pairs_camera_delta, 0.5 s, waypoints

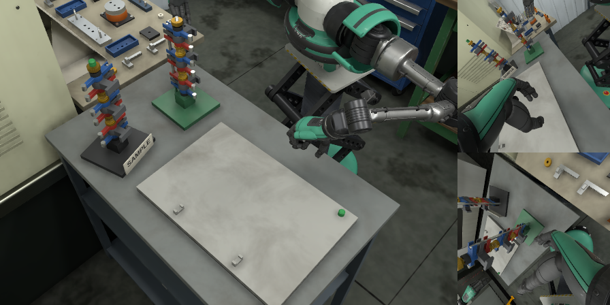R -133 -449 1444, 51 76 -41, -41 63 65, 96, tips 15 -12 123, 21 106 124, 4 106 125, -13 107 122, -28 104 102. L 207 -12 1167, 1 63 78, 79 47 -39, 43, tips 15 -18 125, 24 -76 126, 6 -76 125, -10 -41 66, -22 -39 60. Base. Camera 1079, -1 -63 -77

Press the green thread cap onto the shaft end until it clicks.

R: position x=+0 y=+0 z=+0 thumb thumb_x=+0 thumb_y=+0 thumb_z=+0 ring ring_x=+0 ring_y=+0 ring_z=+0 little little_x=+0 little_y=+0 little_z=+0 | L: position x=+110 y=+141 z=+4 rotation rx=+0.4 ry=+9.9 rz=+12.0 grip=+1 thumb thumb_x=+0 thumb_y=+0 thumb_z=+0 index index_x=+0 index_y=+0 index_z=+0 middle middle_x=+0 middle_y=+0 middle_z=+0 ring ring_x=+0 ring_y=+0 ring_z=-1 little little_x=+0 little_y=+0 little_z=+0 | base forward=+0 left=+0 turn_left=+0.0
